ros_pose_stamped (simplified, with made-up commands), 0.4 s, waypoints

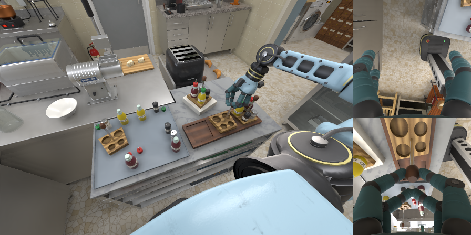R 350 -456 188, 6 34 -94, -98 20 1, 15, tips 18 -15 130, 19 16 130, -19 5 127, -19 -5 126. L 357 359 356, 0 0 -100, 0 -100 0, 112, tips 19 66 131, 19 -66 131, -19 -66 131, -19 66 131. Base. Head -30 52. Camera 117 -38 613, 53 -31 -79, -50 -87 0
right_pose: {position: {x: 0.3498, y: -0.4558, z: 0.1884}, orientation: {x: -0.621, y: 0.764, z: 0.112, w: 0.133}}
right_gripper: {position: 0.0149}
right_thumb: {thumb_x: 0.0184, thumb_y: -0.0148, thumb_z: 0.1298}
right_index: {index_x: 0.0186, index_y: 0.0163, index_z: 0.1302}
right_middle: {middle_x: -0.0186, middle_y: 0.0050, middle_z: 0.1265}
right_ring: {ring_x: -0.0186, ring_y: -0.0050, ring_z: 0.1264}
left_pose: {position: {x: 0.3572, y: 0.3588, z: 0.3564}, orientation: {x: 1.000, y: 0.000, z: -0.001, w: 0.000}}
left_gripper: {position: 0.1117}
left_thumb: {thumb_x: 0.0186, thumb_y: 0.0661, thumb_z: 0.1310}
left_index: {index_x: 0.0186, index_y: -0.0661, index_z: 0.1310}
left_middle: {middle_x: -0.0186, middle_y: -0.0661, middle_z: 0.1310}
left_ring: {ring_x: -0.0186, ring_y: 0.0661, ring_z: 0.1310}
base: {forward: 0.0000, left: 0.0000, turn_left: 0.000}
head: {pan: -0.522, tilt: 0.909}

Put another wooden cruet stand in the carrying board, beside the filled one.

right_pose: {position: {x: 0.3505, y: -0.4554, z: 0.1795}, orientation: {x: -0.618, y: 0.767, z: 0.108, w: 0.135}}
right_gripper: {position: 0.0000}
right_thumb: {thumb_x: 0.0184, thumb_y: 0.0072, thumb_z: 0.1188}
right_index: {index_x: 0.0176, index_y: -0.0197, index_z: 0.1072}
right_middle: {middle_x: -0.0186, middle_y: -0.0180, middle_z: 0.1105}
right_ring: {ring_x: -0.0186, ring_y: 0.0180, ring_z: 0.1113}
left_pose: {position: {x: 0.3568, y: 0.3596, z: 0.3564}, orientation: {x: 1.000, y: 0.000, z: -0.001, w: 0.000}}
base: {forward: 0.0000, left: 0.0001, turn_left: 0.000}
head: {pan: -0.521, tilt: 0.908}
